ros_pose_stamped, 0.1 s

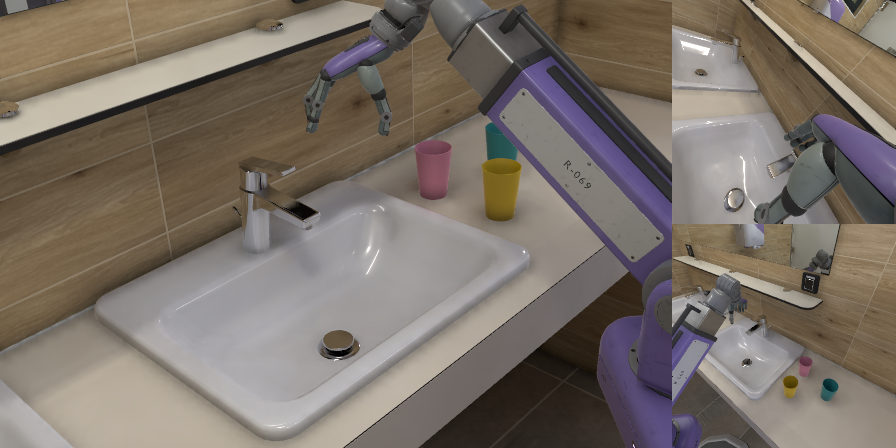R 488 -270 1193, 4 14 -99, 99 -14 2, 90, tips 15 -5 122, 21 100 120, 4 101 123, -13 101 120, -28 99 100. Camera 482 873 1662, 2 -87 -48, -100 0 -6
pose: {position: {x: 0.4883, y: -0.2696, z: 1.1930}, orientation: {x: -0.752, y: -0.656, z: -0.062, w: 0.039}}
gripper: {position: 0.0902}
thumb: {thumb_x: 0.0153, thumb_y: -0.0049, thumb_z: 0.1224}
index: {index_x: 0.0213, index_y: 0.1000, index_z: 0.1202}
middle: {middle_x: 0.0040, middle_y: 0.1007, middle_z: 0.1233}
ring: {ring_x: -0.0125, ring_y: 0.1013, ring_z: 0.1195}
little: {little_x: -0.0284, little_y: 0.0993, little_z: 0.0995}

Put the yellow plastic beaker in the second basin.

pose: {position: {x: 0.4467, y: -0.3100, z: 1.1727}, orientation: {x: -0.767, y: -0.634, z: -0.081, w: 0.052}}
gripper: {position: 0.0915}
thumb: {thumb_x: 0.0155, thumb_y: -0.0061, thumb_z: 0.1222}
index: {index_x: 0.0212, index_y: 0.1005, index_z: 0.1202}
middle: {middle_x: 0.0040, middle_y: 0.1012, middle_z: 0.1234}
ring: {ring_x: -0.0126, ring_y: 0.1014, ring_z: 0.1195}
little: {little_x: -0.0284, little_y: 0.0995, little_z: 0.0994}
